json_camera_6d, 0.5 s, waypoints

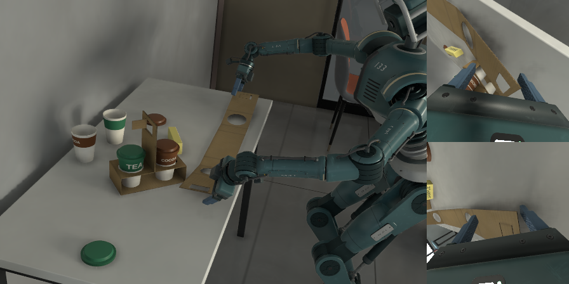R 96 -205 2196, -35 94 -3, 15 9 98, 92. L -6 131 1506, -45 33 83, -24 85 -47, 92. Base. Camera 900, 9 -87 -48
{"right": {"position": [0.096, -0.205, 2.196], "rotation": [-0.925, -0.337, 0.176, 0.154, 0.091, 0.984], "gripper": 0.092}, "left": {"position": [-0.006, 0.131, 1.506], "rotation": [0.859, 0.411, 0.306, -0.240, 0.849, -0.470], "gripper": 0.092}, "base": [0.000, 0.000, 0.000]}

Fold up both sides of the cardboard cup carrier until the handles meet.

{"right": {"position": [0.096, -0.217, 2.186], "rotation": [-0.926, -0.336, 0.173, 0.158, 0.074, 0.985], "gripper": 0.052}, "left": {"position": [-0.004, 0.119, 1.503], "rotation": [0.857, 0.416, 0.304, -0.240, 0.845, -0.478], "gripper": 0.052}, "base": [0.000, 0.000, 0.000]}
